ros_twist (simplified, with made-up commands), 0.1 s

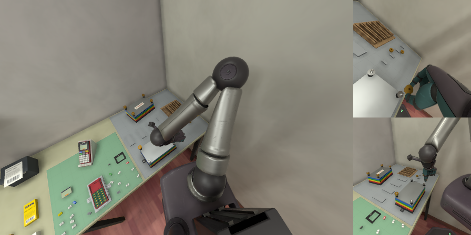R 329 44 980, 0 0 -100, 46 -89 0, 8, tips 15 32 124, 15 65 126, 7 45 63, -10 43 56, -22 41 51. Base. Camera 13 133 1639, 58 -17 -80, -28 -96 0

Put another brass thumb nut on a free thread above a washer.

twist: {linear: {x: 0.000, y: 0.018, z: -0.003}, angular: {x: 0.13, y: -0.31, z: 0.00}}
gripper: {position: 0.000}
thumb: {thumb_x: 0.000, thumb_y: 0.000, thumb_z: 0.000}
index: {index_x: 0.000, index_y: 0.000, index_z: 0.000}
middle: {middle_x: 0.000, middle_y: 0.000, middle_z: 0.000}
ring: {ring_x: 0.000, ring_y: 0.000, ring_z: 0.000}
little: {little_x: 0.000, little_y: 0.000, little_z: 0.000}
cmd_vel: {linear: {x: 0.000, y: 0.000}, angular: {z: 0.00}}
